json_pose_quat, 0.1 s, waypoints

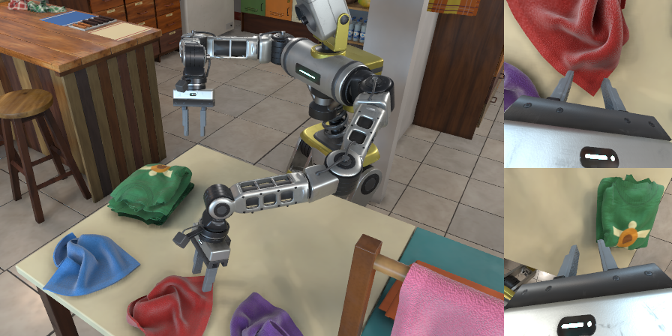R 470 -48 1050, 20 28 -94, 82 -57 0, 36. L 633 307 878, 27 2 -96, -7 -100 -3, 52. Base. Camera 901 957 1659, -44 -70 -56, -85 52 1
{"right": {"position": [0.470, -0.048, 1.050], "rotation": [0.080, -0.871, -0.459, -0.155], "gripper": 0.036}, "left": {"position": [0.633, 0.307, 0.878], "rotation": [0.013, -0.990, 0.036, -0.135], "gripper": 0.052}, "base": [0.000, 0.000, 0.000]}

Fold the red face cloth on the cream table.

{"right": {"position": [0.470, -0.047, 1.050]}, "left": {"position": [0.628, 0.307, 0.884], "rotation": [0.010, -0.978, 0.177, -0.111]}}
